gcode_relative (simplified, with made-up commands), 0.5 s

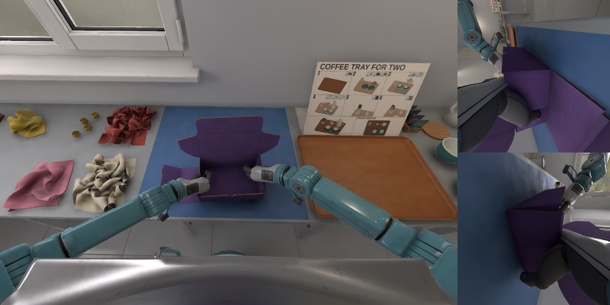R 458 -113 805, 70 -1 -71, -1 100 -3, 39, tips 16 20 124, 20 75 125, 4 73 125. L 423 103 807, 77 3 -64, -4 100 0, 0, tips 13 -40 123, 21 -52 125, 2 -52 124. Base. Head 0 56. Camera 113 0 1427, 56 0 -83, 0 -100 0

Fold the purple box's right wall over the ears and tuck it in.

T1 G91 G1 X-0.5 Y0.6 Z-1.0 A-0.3 B-0.2 C-0.3 S36.4
T1 M100 (thumb) -0.9 1.5 0.3
T1 M100 (index) 0.8 -2.7 0.3
T1 M100 (middle) 0.0 -1.3 0.0
